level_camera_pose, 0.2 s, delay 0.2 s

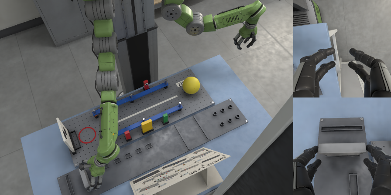R -348 1279 335, -52 82 -25, -43 0 90, 106, tips 18 -60 147, 18 62 147, -18 61 147, -18 -61 147. L 501 1184 1064, 0 100 0, 96 0 29, 32, tips 18 24 147, 18 -24 146, -18 -24 147, -18 24 146. Base. Camera 1325, -4 85 52, 100 5 0
R413820334448582475457500590106t500500500i500500500m500500500r500500500 L625796516500600500596500529032t500500500i500500500m500500500r500500500 B500500500

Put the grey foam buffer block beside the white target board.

R413820334448582475457500590103t500498500i500497500m500480500r500520500 L625796516500600500596500529031m500501500r500499500
